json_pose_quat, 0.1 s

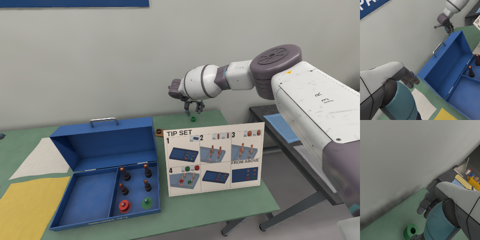R 894 -228 73, -1 -6 -100, 32 -94 5, 51, tips 22 22 153, 30 93 154, 6 94 154. L 487 496 357, 1 1 -100, -90 44 -1, 119, tips 22 14 152, 30 -130 154, 6 -130 154. Base. Head -10 42. Camera 199 -14 649, 73 -13 -67, -17 -98 0
{"right": {"position": [0.894, -0.228, 0.073], "rotation": [0.029, 0.986, 0.164, -0.009], "gripper": 0.051, "thumb": [0.022, 0.022, 0.153], "index": [0.030, 0.093, 0.154], "middle": [0.006, 0.094, 0.154]}, "left": {"position": [0.487, 0.496, 0.357], "rotation": [0.008, -0.528, 0.849, -0.001], "gripper": 0.119, "thumb": [0.022, 0.014, 0.152], "index": [0.030, -0.130, 0.154], "middle": [0.006, -0.130, 0.154]}, "base": [0.000, 0.000, 0.000], "head": [-0.174, 0.732]}

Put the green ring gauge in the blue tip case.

{"right": {"position": [0.892, -0.228, 0.056], "rotation": [0.029, 0.986, 0.164, -0.008], "thumb": [0.022, 0.023, 0.153], "middle": [0.006, 0.093, 0.154]}}
